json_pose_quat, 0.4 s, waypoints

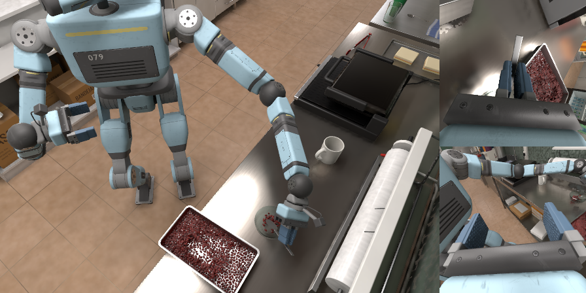R 465 -54 378, -29 95 -7, 96 29 -5, 94. L 819 502 114, 71 -37 -59, -7 -88 46, 9. Camera 1101 253 1023, -59 8 -80, 15 99 0
{"right": {"position": [0.465, -0.054, 0.378], "rotation": [0.558, -0.450, -0.576, -0.392], "gripper": 0.094}, "left": {"position": [0.819, 0.502, 0.114], "rotation": [0.235, 0.891, 0.060, 0.384], "gripper": 0.009}}

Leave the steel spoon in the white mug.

{"left": {"position": [0.811, 0.500, 0.120], "rotation": [0.342, 0.833, 0.010, 0.434], "gripper": 0.000}}
